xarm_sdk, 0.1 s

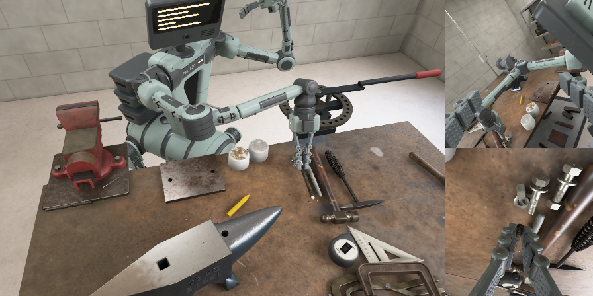R 652 -152 45, 26 -33 -91, 79 61 0, 10. L 325 112 375, 6 -100 -7, -94 -4 -34, 116. Camera 802 -882 782, -38 61 -69, 85 53 0
right.set_servo_cartesian([652.4, -152.4, 44.7, 179.8, 24.8, 127.3])
right.set_gripper_position(73)
left.set_servo_cartesian([325.3, 111.6, 374.8, -101.4, -69.5, -165.7])
left.set_gripper_position(850)

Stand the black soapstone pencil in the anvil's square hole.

right.set_servo_cartesian([652.2, -152.4, 59.4, 179.9, 24.8, 127.3])
right.set_gripper_position(0)
left.set_servo_cartesian([325.1, 111.7, 374.8, -101.4, -69.5, -165.7])
